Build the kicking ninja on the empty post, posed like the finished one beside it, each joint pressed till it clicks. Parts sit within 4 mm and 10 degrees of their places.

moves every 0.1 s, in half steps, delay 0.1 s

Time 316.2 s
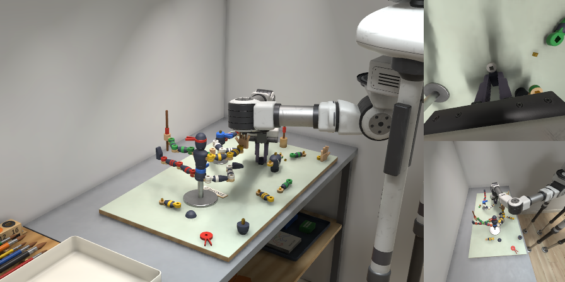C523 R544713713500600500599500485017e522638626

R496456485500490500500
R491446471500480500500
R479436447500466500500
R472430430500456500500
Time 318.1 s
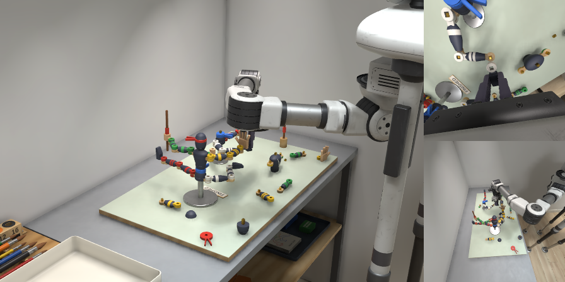C523 R528689686499600500589501546017e520625596

R493506517
R494508511
R496510505
R498512503
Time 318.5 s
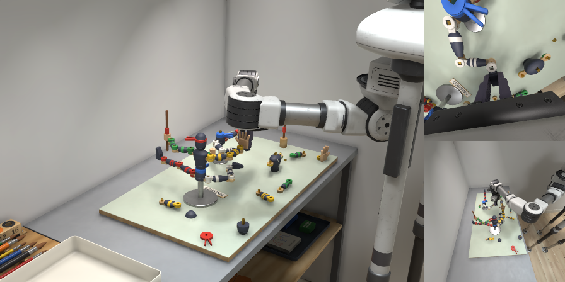C523 R527690689500600500589501546017e520626599

R499512502
R500512500
R500508500
hold
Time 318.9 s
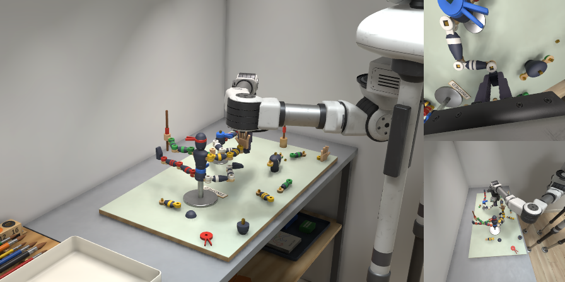C523 R527693689499600500589501546017e520627599

hold
R500500500500500500510
R501500498500500500509
hold
R500500500
hold
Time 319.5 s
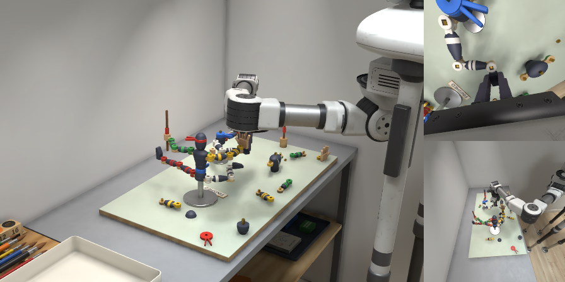C523 R527693689499600500589501546027e520627599

hold
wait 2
R500492500
R500482500
R498478503500504500500
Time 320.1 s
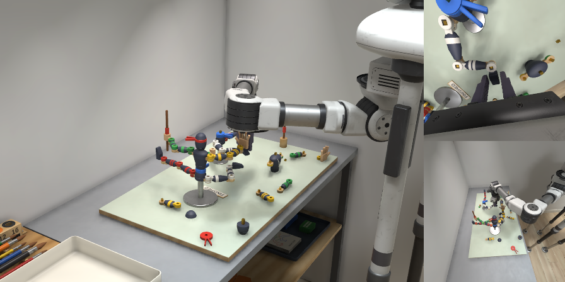C523 R527692689499600500589501546026e520626599

R496480509501506498474
R493488517500510500500
R490496520500512500500
R489504522500512500500
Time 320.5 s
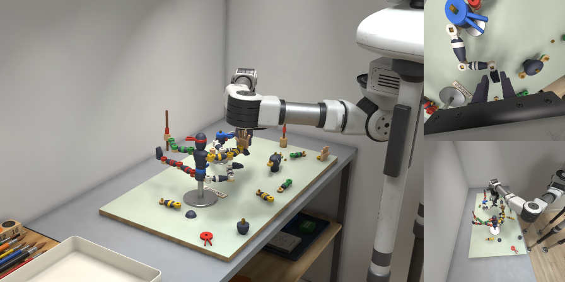C523 R526688692500600500591500541022e520625602

R490510517500512500500
R494516511
R498522506
R499524502
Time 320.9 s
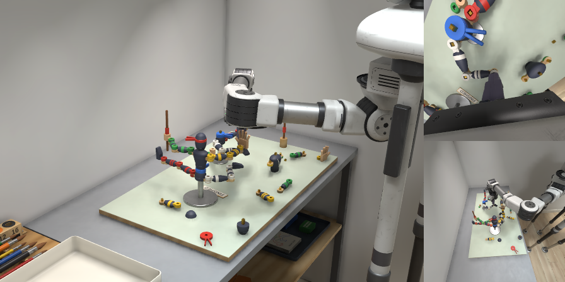C523 R524691695500600500594500535000e520627604

R500526500
R500532500
R500534500
R498534499
